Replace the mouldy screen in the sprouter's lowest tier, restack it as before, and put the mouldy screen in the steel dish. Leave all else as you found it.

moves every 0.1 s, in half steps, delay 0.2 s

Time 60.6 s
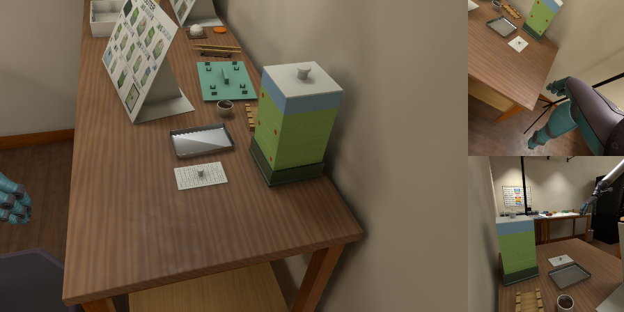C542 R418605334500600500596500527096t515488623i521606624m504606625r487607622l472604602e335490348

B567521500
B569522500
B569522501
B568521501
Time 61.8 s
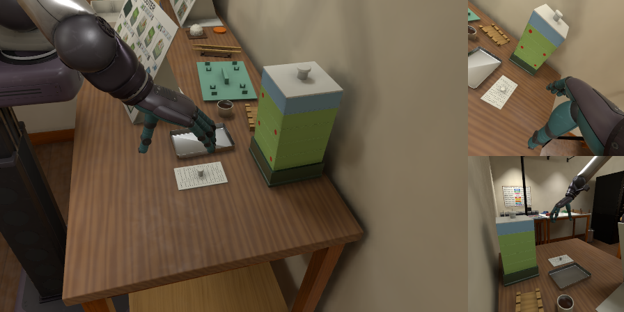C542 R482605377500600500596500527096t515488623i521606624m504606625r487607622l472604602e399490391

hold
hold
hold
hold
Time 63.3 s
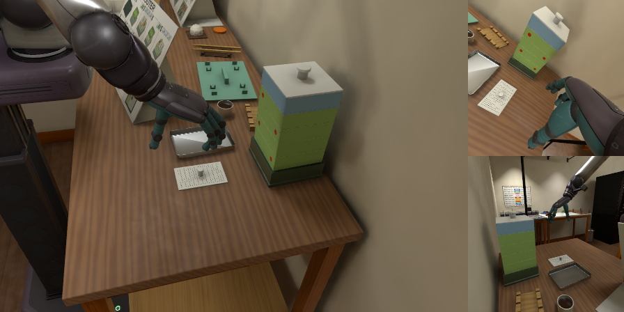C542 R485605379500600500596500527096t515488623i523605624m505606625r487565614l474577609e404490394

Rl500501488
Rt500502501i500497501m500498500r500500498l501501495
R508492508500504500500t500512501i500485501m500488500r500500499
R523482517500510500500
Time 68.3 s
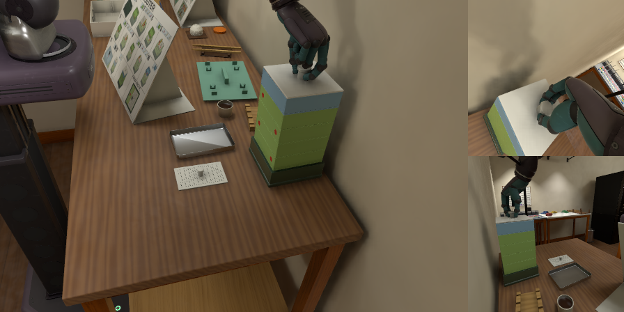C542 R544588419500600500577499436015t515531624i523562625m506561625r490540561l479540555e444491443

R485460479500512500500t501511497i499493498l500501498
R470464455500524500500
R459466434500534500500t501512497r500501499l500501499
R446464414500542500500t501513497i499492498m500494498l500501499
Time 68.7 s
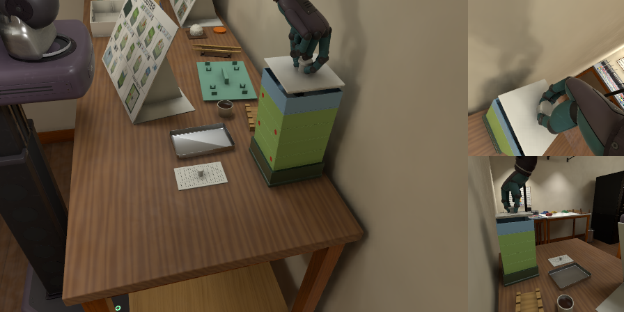C542 R543583418500600500576500435015t515532623i523562625m506561625r490541557l479540552e442489442

R437466403500548500500t501514496m500494497r499502499e475486489
R433470397498550500500
R429482395498552500500m499493497
R427504399498552500500
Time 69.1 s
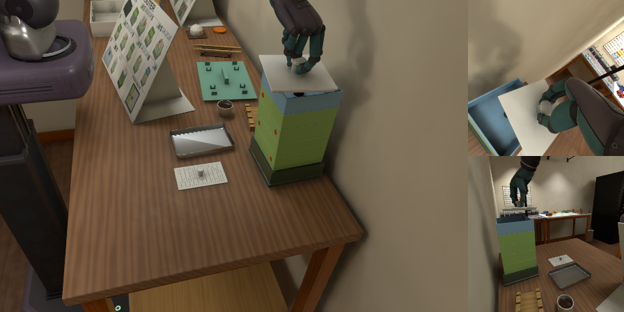C542 R536578407500600500561500421015t515532624i524562625m506561625r490542556l478541551e438487442

R426528405498552500500
R428556419498552500500
R433576431498552500500
R439592445498552500500
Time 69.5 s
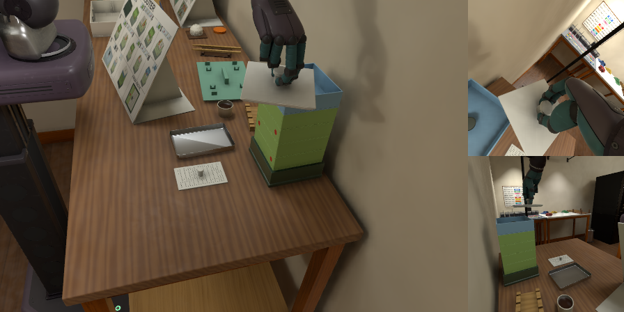C542 R525577391500600499538499407015t515532624i524562625m506561624r490543556l478542551e436486441

R444602457498552502500
R448610464498552502500
R450612468498552500500
R453616472498552500500e580560502
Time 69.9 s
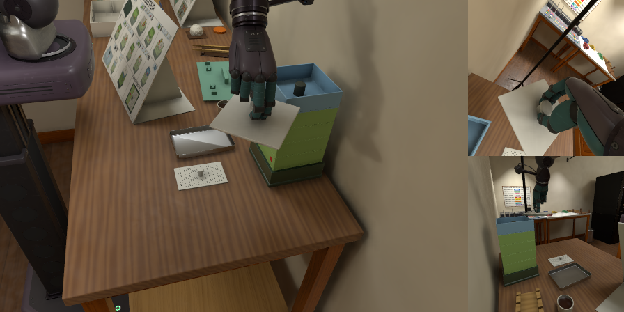C542 R516590382500600498511498401015t515532624i524562625m506561624r490543556l478542551e444490442

R455616472498552500500
R457616474498552500500
R461618476498552500500
R463618478498552500500
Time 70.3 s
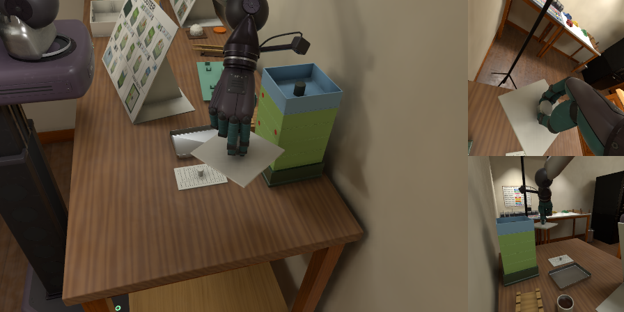C542 R509608377499600498483498401015t515532624i524562625m506561624r490543556l478542551e456499443

R465620480498552500500
R465618480498552500500
R467612481500550500500e562590465
R473596483500542498500e548578464
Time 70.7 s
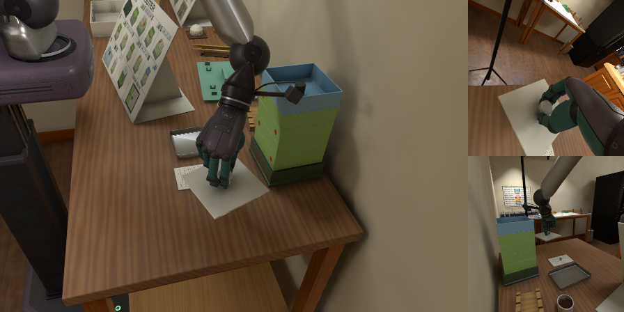C542 R504626374498600497457496410015t515532624i524562625m506561624r490543556l478542551e468511442

R477574485500532500500
R483546489500520500500
hold
Ri498491497
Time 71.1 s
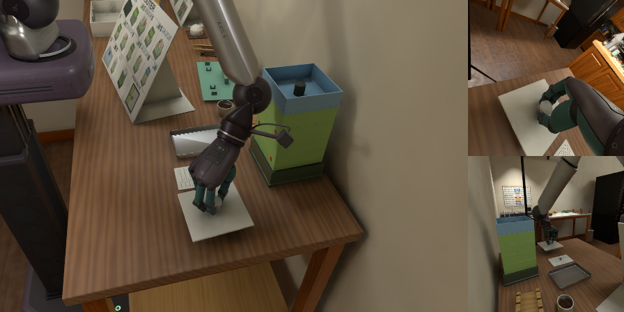C542 R499642371497600497437496423015t515532624i524562625m506561624r490543556l478542551e477524437

hold
hold
R500506500
R502512502500502500500
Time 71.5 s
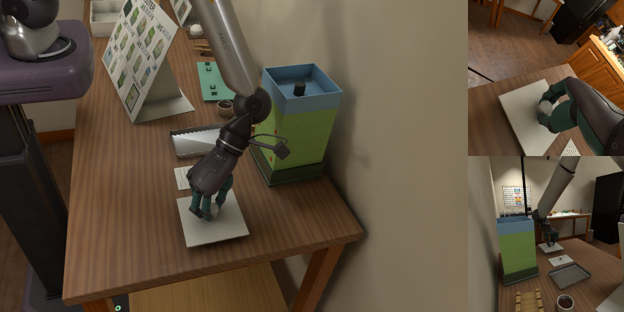C542 R498645370497600497433496426015t515532624i523562625m505561624r490543556l478542551e478527435

R502518502
R502520502
R500514500
R500508500
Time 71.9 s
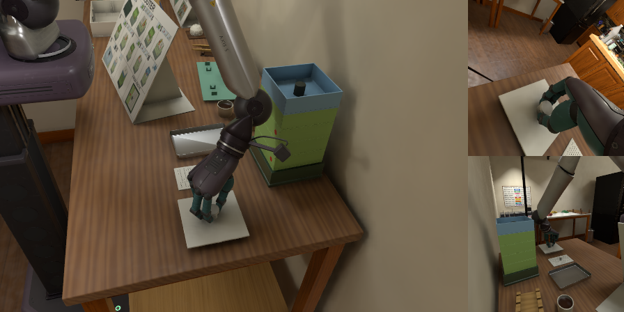C542 R499647370497600497433496426015t515532624i523562625m505561624r490543556l478542551e479528435

hold
hold
Rt501510497i499493498m500495498
R498498500t500503499i500498499m500498499
R498496500t500499500i500501500m500501500
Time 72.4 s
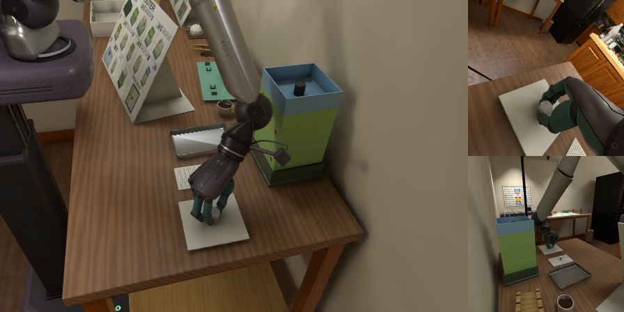C542 R499649370497600497433496426016t515531624i523563625m505561624r490543556l478542551e479530435

Rt500497500i500503500m500503500
R498494500t500495500i500505500m500505500
R498490500t500490500i500509500m500510500r500500503l500499504
R498474500t500493500i500507500r500499504l500499503
R498452502500502500500m501505501r500498507l501498506
R500422510502508498500r500499504l500499503
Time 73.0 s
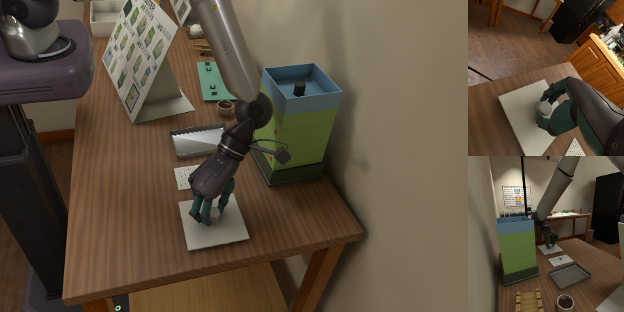C542 R499648370497600497433496426031t515524624i524570625m505569625r490542558l478541552e479529435

R503398520504514494500r500501503
R510382538506520492500r500500502l500500502
R516372551508524490500r500500502e441412513
R523370565507526488500e439416515
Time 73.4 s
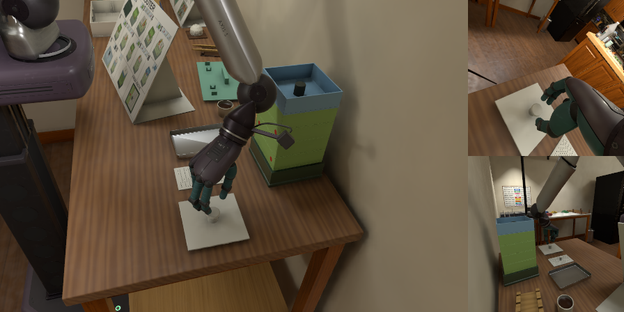C542 R500637372498600498429498429035t515522624i523572625m506572625r490542563l478540556e476523436

R529370571507528488500r500500502l501500502
R535370574509528488500
R542372576509528488500r500499501
R548376576509528486500
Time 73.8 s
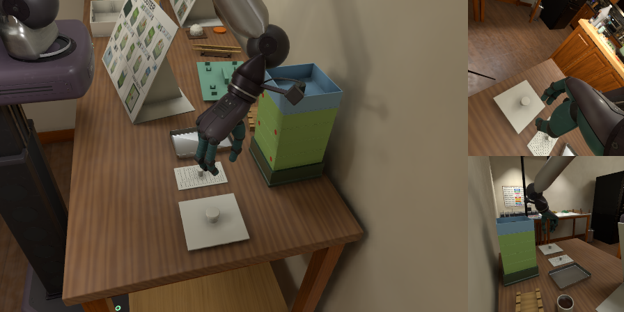C542 R504617382505600502420505440035t515522624i523572625m506572626r490541565l478539559e467509439

R552380576509528486500
R558388581509528486500
R564400587509528488500
R568428593507526488500
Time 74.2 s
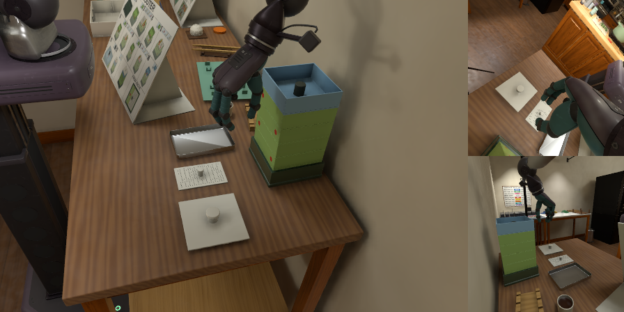C542 R512598393513599505413514453035t515522624i523572625m506572626r490540566l479539560e459502442

R568456595508524490500
R558482583508520492500
R547496570506516492500
R528500543
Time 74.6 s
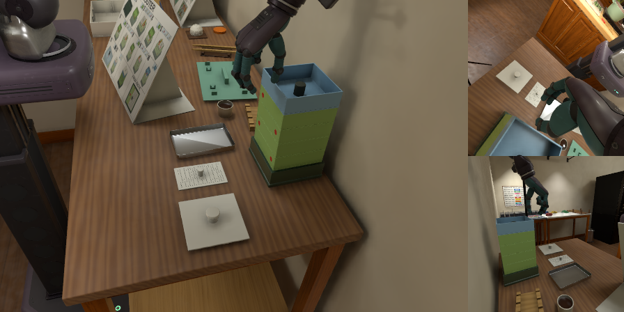C542 R522587407520598506408521466035t515522624i523572625m506572626r490540566l479539560e458501445

R515500523
hold
hold
hold
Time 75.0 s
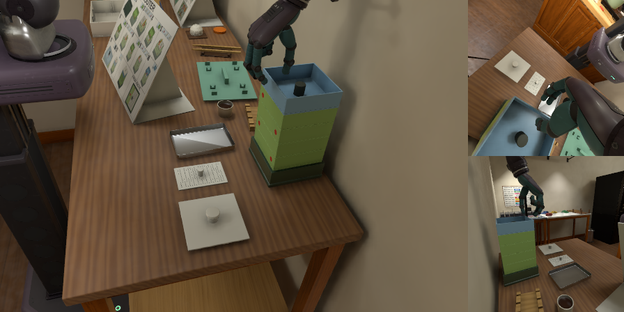C542 R528587415523597507407524471035t515522624i523572625m506572626r490540566l479539560e460503447

hold
R498512498t500504501i500495500m500495500
R498526498
R496542498t500504500i500495500m500494500
R498550498t500505500i500495500m500494500
R498548498t500505500i500495500m500494500
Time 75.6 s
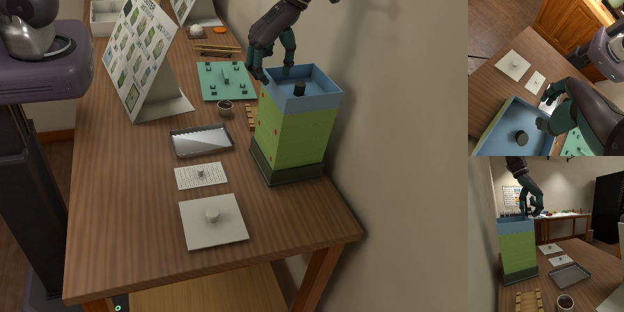C542 R528589415523597507407524471029t515524625i523569625m506568626r490540566l479539560e461504447

R498542498i500495500m500494500
R496528498t500505500i500495500m500494500
Rt500505500i500495500m500494500
Rt500505500i500495500m500494500
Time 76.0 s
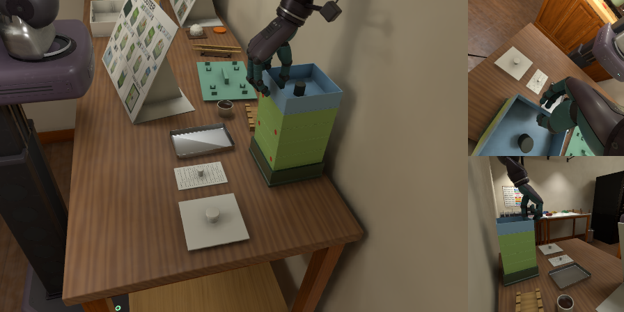C542 R528596415523597507407524471018t515529625i523563625m506561626r490540566l479539560e463506447

Rt500505500i500495500m500494500
R498500500t500505500i500494500m500495500
Rt500506500i500494500
Rt500502499i500498500m500498499
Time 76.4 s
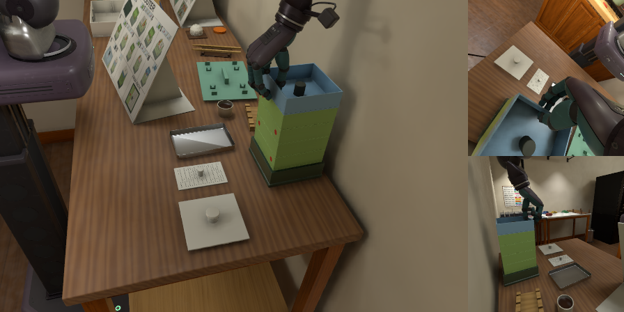C542 R528598415523597507407524471006t515535625i524557626m506554626r490540566l479539560e463506447

Rt501510496i499497498m499494497r500500499l500500499
R498496500t502518492i498494496m499490494r500500497l500500497
R498480500t502523490i498491495m499488493l501500497
R498464498i498492496r500500497
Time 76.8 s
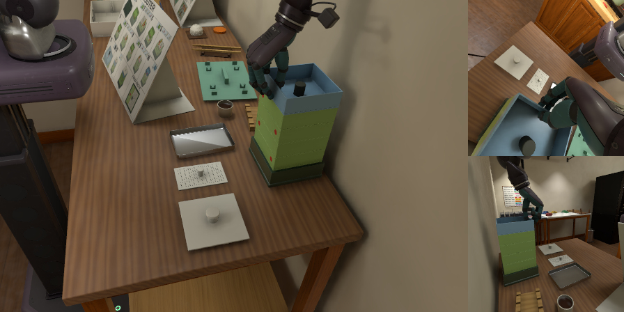C542 R528598415523597507407524471001t515537625i523553625m507552626r490540566l479539559e464506447

R501454488r500500497l501501498
R507452474i498493497m496488493l501500498
R514450447r500500497l500500498
R522450423r500501497l500500498
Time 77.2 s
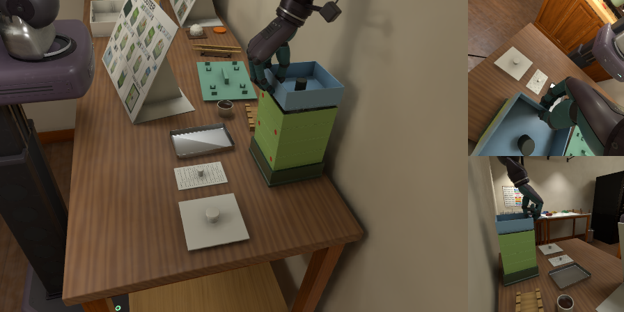C542 R528594415523597507407524471000t516538624i523552624m509552625r490540562l479540556e463505447

R527460397e525524441
R530478378502500498500r500501497l500501498
R530506366
R530528360
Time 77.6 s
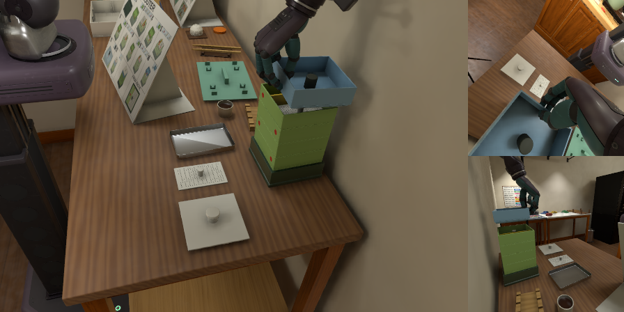C542 R531587405523597507407524471000t515539624i523553624m505551625r490541559l479540554e464507442

R528548361m500489494r500501499l500501499
R526560363500502496500
R522572367
R518582375t501521491r499501499
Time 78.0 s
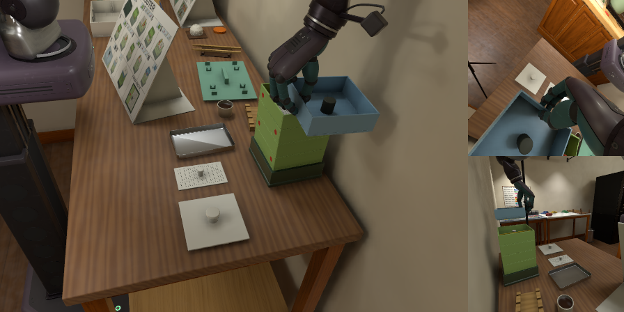C542 R536590384523597508407524471000t516539624i523553624m506551625r490541557l478541552e471516429

R511598393
R504610418
R492622456
R484628493
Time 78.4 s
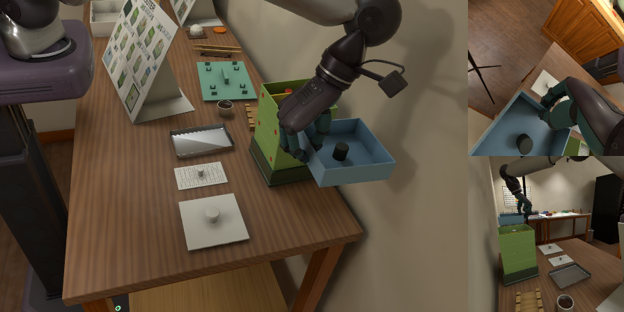C542 R540602365524597508407525472000t516539624i523552624m507552625r490543556l478542551e477531416

R471628531500502496500
R465624560
R459618576
R460610580
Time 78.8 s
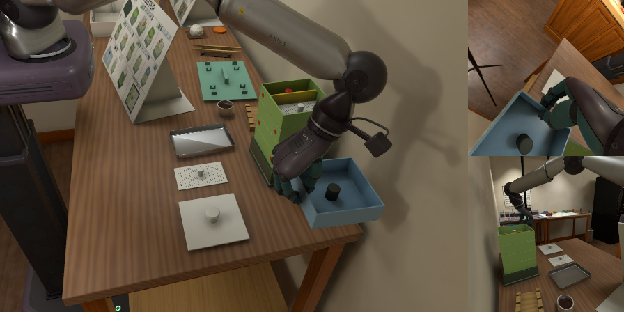C542 R538621360524597508407526472000t516539624i523552624m507552625r489543556l478542551e479539413

R465594566
R472574547
R481546527t500521491i499493497m498488493
R489522515
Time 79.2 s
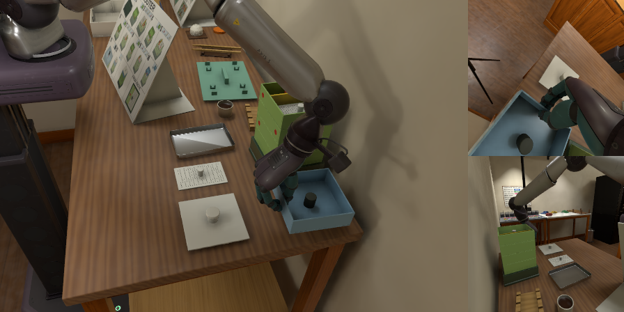C542 R533639371525596508407526473000t516539624i523552624m507552625r489543556l478542551e481538421

hold
hold
hold
hold
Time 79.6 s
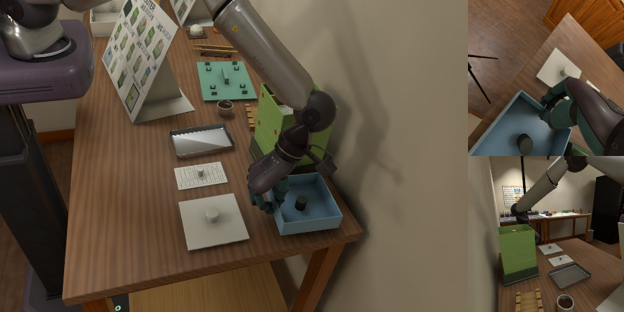C542 R531645375525596507407526473000t515539624i523553624m505551625r489543556l478542551e482539423

hold
hold
hold
R498496502
R498496502500500498500
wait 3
R498506500500496498500
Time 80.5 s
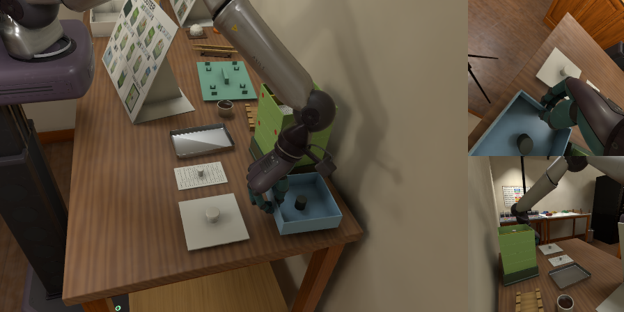C542 R531645375526596507407527473000t515539624i523553624m505551625r489543556l478542551e482539423

R498514500498490498500
R498520500498486498500
R498520500498484498500
R498514500
hold
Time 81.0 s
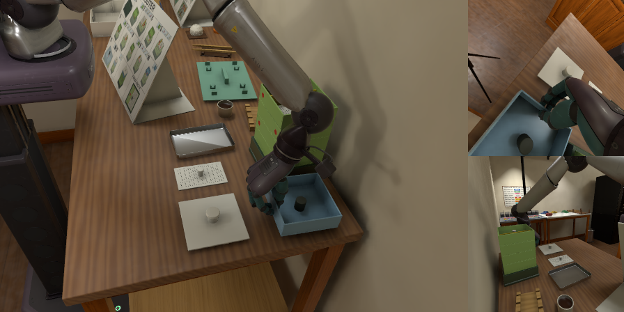C542 R531647375526596508409527469000t515539624i523553624m505551625r489543556l478542551e482540423

Rt499521491i499493498m500488494
hold
hold
hold
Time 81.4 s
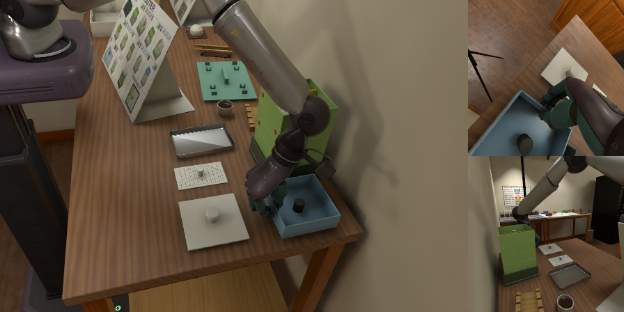C542 R531649375526596509410527465000t515539624i523553624m506551625r489543556l478542551e482540423

R498498500500500500500t499516494i499496498m497490495
Rt500506498i500499499m499497498
R498496500t500499500i500501500m500501500
Rt500497500i500503500m501503500
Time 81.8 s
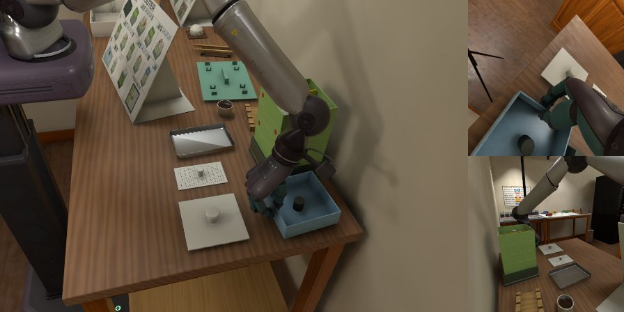C542 R531649375526596509410527465000t515538624i524552625m508552625r489543556l478542551e482540423

R498494500t500495500i500505500m501505500
R498490500t499489499i500512500m501515499r500500503l500499502
R498472502t499492500m499512500r500499504l501498505
R498452502t500496500i500507501m498508500r501498507l500499504
